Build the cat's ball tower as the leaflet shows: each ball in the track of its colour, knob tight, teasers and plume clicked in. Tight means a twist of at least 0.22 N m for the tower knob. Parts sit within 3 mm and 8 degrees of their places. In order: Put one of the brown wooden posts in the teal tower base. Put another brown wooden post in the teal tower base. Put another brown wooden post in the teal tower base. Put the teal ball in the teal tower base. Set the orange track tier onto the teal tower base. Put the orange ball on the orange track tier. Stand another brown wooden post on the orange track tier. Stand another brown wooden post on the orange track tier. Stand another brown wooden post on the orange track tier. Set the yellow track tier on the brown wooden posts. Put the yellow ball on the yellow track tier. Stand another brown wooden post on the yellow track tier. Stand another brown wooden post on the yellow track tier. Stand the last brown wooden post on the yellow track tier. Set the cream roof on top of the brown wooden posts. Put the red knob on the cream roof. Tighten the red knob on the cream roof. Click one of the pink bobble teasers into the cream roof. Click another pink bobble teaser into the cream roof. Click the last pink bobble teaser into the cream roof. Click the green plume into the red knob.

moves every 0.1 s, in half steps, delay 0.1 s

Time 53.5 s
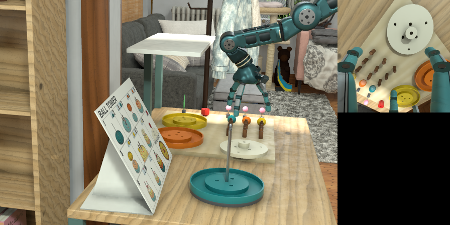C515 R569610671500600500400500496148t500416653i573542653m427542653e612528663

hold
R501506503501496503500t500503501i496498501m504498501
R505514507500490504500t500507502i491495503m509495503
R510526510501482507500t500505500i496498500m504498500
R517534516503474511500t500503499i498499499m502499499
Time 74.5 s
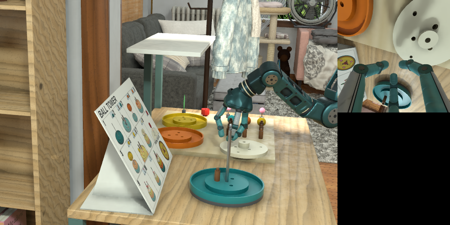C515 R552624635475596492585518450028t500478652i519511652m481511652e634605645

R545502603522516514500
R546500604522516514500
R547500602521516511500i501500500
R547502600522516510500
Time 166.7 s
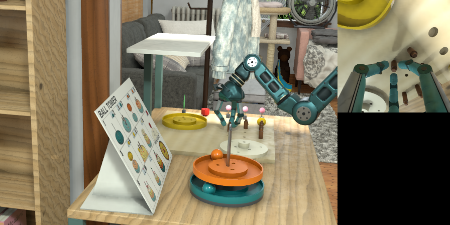C515 R561633700500600500599500514025t500479652i518510652m482511652e627613678

Rt500504500i496498500m503498500
Rt500504500m503498500
Rt500504500i496498500m503498500
Rt500504500i496498500m503498500
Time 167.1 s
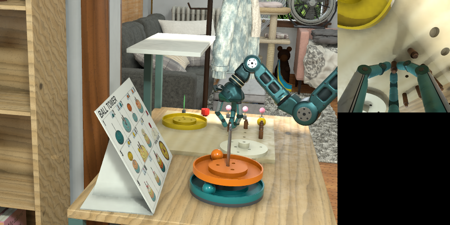C515 R561634700500600500599500514016t500484652i514508652m485509652e627614677

Rt500504500i496498500m503498500
Rt500501500i499500500m501500500
Rt500503498i495497497m504498498
R500500500t500506496i491495494m508495495
R500492500t500508496i489494494m511494494
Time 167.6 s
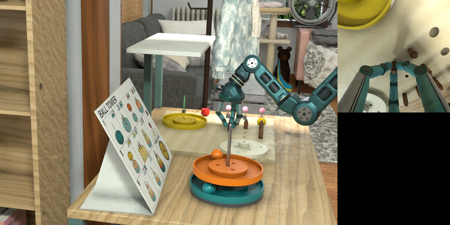C515 R561634700500600500599500514013t500486653i513507653m486508652e627614677

R500484500t500508496
R500472500
R499466497t500506497i492495496m508496496
R495462484500490500500t500505498i494496497m506497497
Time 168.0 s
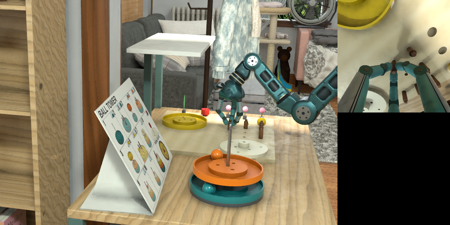C515 R561631700500600500599500514011t500487652i512507652m487507652e626613678

R489466465501480498500
R485470442500472496500
R482474427500466496500
R482478415498462495500
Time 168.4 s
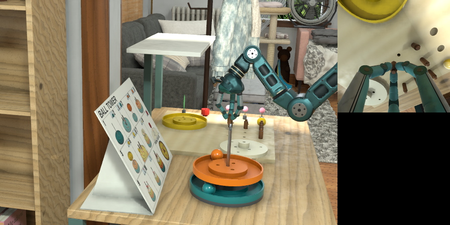C515 R559624693501600501597499526011t500487652i512507652m487507652e621610677

R481482408497462496500
R481486404497462496500
R480486401497462496500
R481488399497462496500
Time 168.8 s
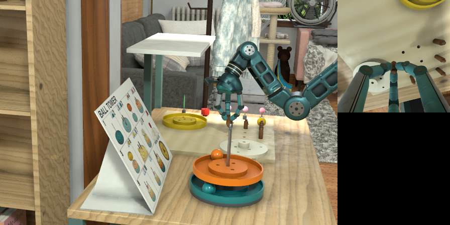C515 R556620675503600501586497550011t500487652i512507652m487507652e615607671

R482488398499462497500
R484488394498462499500
R486488395496462498500
R487488393496462498500
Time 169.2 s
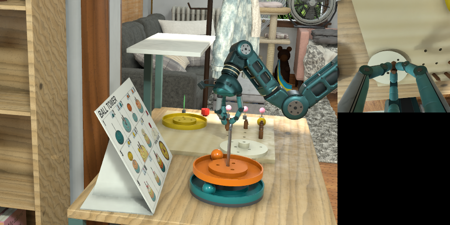C515 R552618654505600501569495572011t500487652i512507652m487507652e610604661

R487488393498462499500
R489488392498462499500
R490488391497462501500
R492486392497462501500
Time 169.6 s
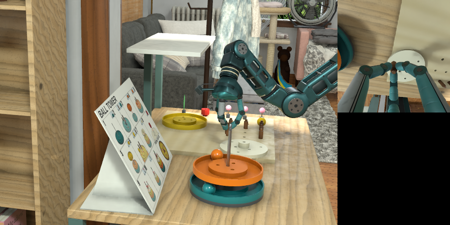C515 R550615632506600502547495588011t500487652i512507652m487507652e605599650

R493486390497462501500
R495486391497462501500
R497488392496464503500
R498490393495464504500t500506497i492495496m507495496
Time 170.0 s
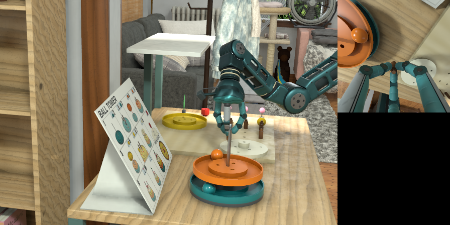C515 R548613609506600502521496598011t500487652i512507652m487507652e602592638

R501492396495462504500t500505497i493496496m507496496
R500496407496464503500t500506497i492495495m508495496
R500500419496470503500t500507497i491494495
R501506435495474504500m509494495
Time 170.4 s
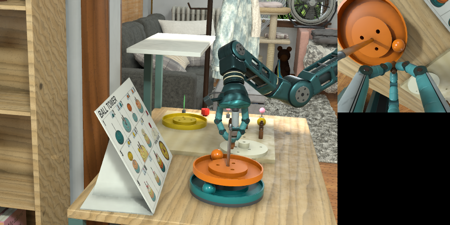C515 R548611588503600501495499600011t500487652i512507652m487507652e600583627

R502510449497478505500m509494495
R501512464498482504500t500505498i494496497m506496497
R500512479500488500500
R498508490500494500500
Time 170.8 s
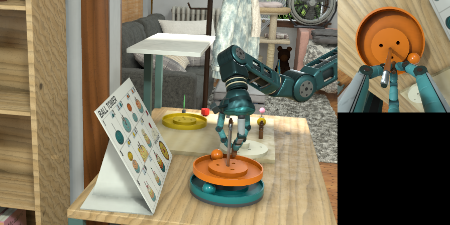C515 R549613576500600500479500598011t500487652i512507652m487507652e600578621

Rm506496497
hold
R502500501
hold
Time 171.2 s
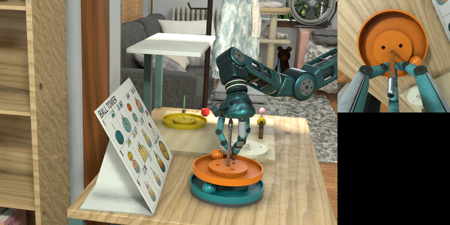C515 R548614575500600500476500597011t500487652i512507652m487507652e600577620

R500506500498498499500
R498510499
R498510499
R500506500499500502500
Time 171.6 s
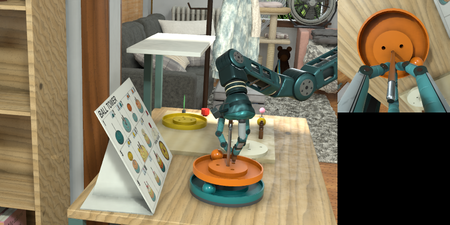C515 R548615575501600500475501597011t500487652i512507652m487507652e600577620

R500504500
hold
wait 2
R500502500
R500506500501502498500
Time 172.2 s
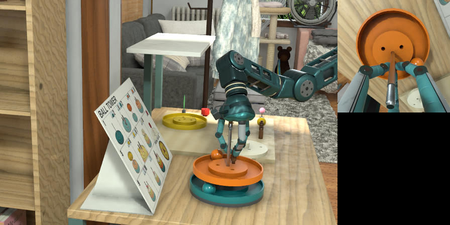C515 R548616575500600499475501597011t500487652i512507652m487507652e600578620

R500508500
R498508499
R500508500
R500508500
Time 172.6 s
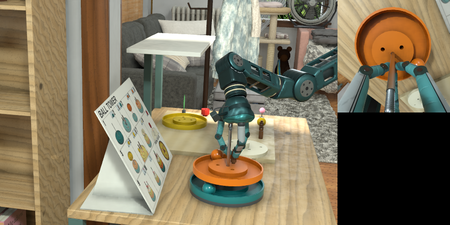C515 R548617575501600500476500597011t500487652i512507652m487507652e600578620

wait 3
Rt500504498i495497497m504497497
Rt500501499i498499499m502499499
Rt500499500i501500500m499500500
Rt500499500i501501500
Rt500498500i502501500m498501500
Rt500497500i502501500m498501500
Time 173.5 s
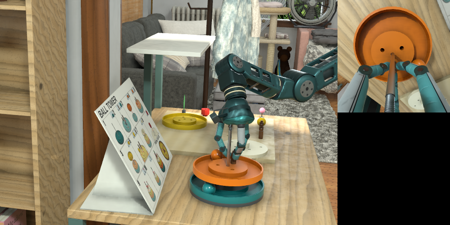C515 R548618575501600500476500597014t500485652i513508652m486508652e600578620

Rm498501500
Rt500498500i502501500
hold
Rt500499500
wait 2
R502492501t500497500i503502500m498501500
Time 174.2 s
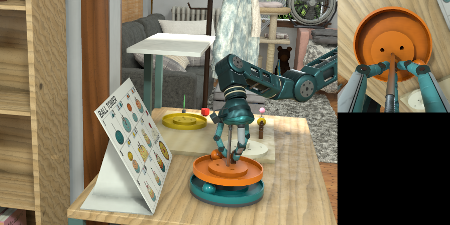C515 R548619575501600500476500597020t500482652i516509652m484509652e600578620

R502482501
R500472500
R498466504
R498466526497508501500
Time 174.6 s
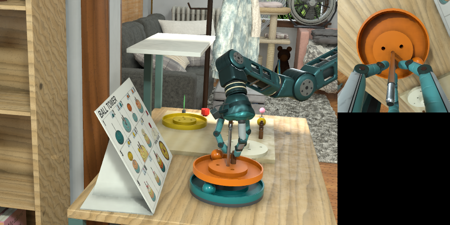C515 R548614575501600500476501597025t500479652i518511652m482510652e600577620

R499472554494516499500
R500484577490520497500
R499492590490522497500
R499502604493526496500
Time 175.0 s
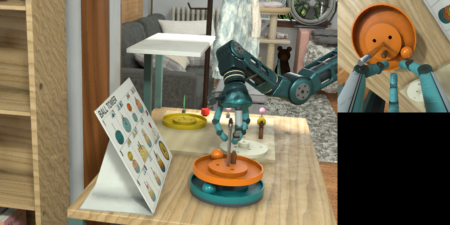C515 R548609586501600494487506599026t500479652i519511652m482510652e600582626

R500506611493528496500
R501510614492528498500
R502510615493526501500t500499500m499501500
R505512614493526501500
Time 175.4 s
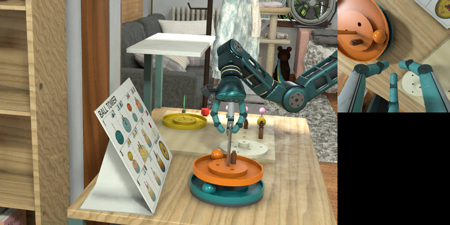C515 R548611609500599488507512599026t500479652i519511652m482510652e601592641

R508512613493528501500
R510514612493528501500
R509512614495528502500i501500500
R512512613494528503500
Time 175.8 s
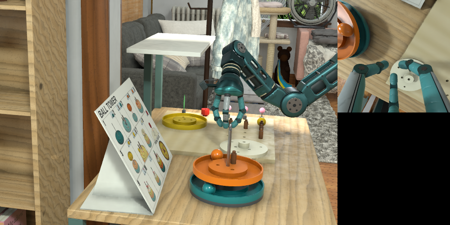C515 R549613632496598483526517595027t500478652i519511652m481511652e606600655

R514512614494530503500
R517512613494530503500
R518512611494530503500t500499500m499501500
R519514612494530506500i501500500
